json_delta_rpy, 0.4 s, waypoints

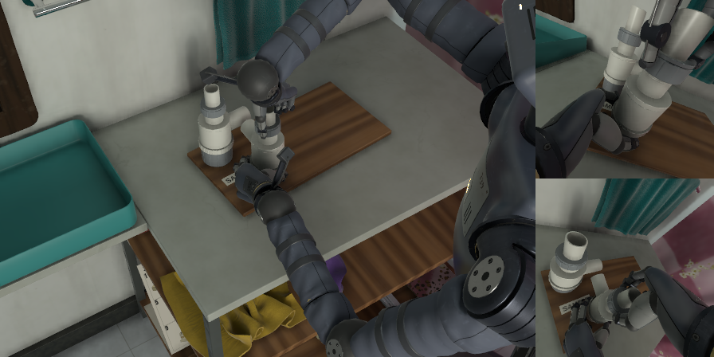R 523 -234 178, 0 1 -100, -4 -100 -1, 45, tips 15 16 124, 24 76 125, 6 76 125, -9 41 57, -21 40 53. L 525 -229 40, -16 -80 -57, -98 20 0, 62, tips 16 -8 125, 24 -86 125, 6 -86 125, -10 -43 56, -22 -42 51. Base. Camera 245 791 1165, 18 -65 -74, -97 -25 -1

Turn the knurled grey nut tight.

{"right": {"position": {"x": 0.0, "y": 0.2, "z": -0.1}, "rotation": {"roll": -0.3, "pitch": -0.2, "yaw": -48.8}, "grip": 0.32, "thumb": {"thumb_x": 4.8, "thumb_y": 41.9, "thumb_z": -14.3}, "index": {"index_x": -2.0, "index_y": -22.6, "index_z": -5.9}, "middle": {"middle_x": -0.6, "middle_y": -22.4, "middle_z": -7.9}, "ring": {"ring_x": -1.0, "ring_y": 0.8, "ring_z": -0.7}, "little": {"little_x": -0.1, "little_y": 1.2, "little_z": -1.1}}, "left": {"position": {"x": 0.1, "y": 0.0, "z": 0.0}, "rotation": {"roll": 0.0, "pitch": 0.0, "yaw": 0.1}, "grip": 0.50, "thumb": {"thumb_x": 3.4, "thumb_y": -45.0, "thumb_z": -11.3}, "index": {"index_x": -2.5, "index_y": 23.4, "index_z": -3.0}, "middle": {"middle_x": -0.3, "middle_y": 22.4, "middle_z": -5.1}, "ring": {"ring_x": -0.1, "ring_y": -0.3, "ring_z": -0.2}, "little": {"little_x": 0.4, "little_y": 0.0, "little_z": -0.1}}, "base": {"forward": 0.2, "left": 0.0, "turn_left": 0.0}}
